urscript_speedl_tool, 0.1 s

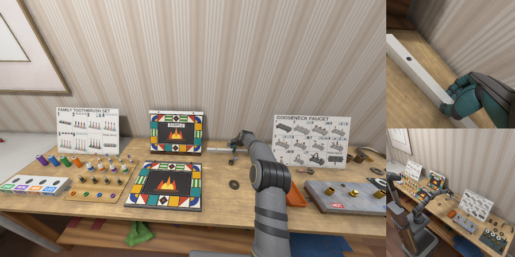R 263 590 632, 0 100 0, 4 0 100, 16, tips 13 25 104, 18 54 105, 3 54 105. Base. Camera 615, 0 55 83, 100 0 0

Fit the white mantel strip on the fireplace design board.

speedl(in_tool([0.012, -0.029, -0.183, 0.00, 0.00, 0.00]), a=5)
rq_move(250)
set_thumb([0.000, 0.000, 0.000])
set_index([0.000, 0.000, 0.000])
set_middle([0.000, 0.000, 0.000])
set_base([0.000, 0.000, 0.00])
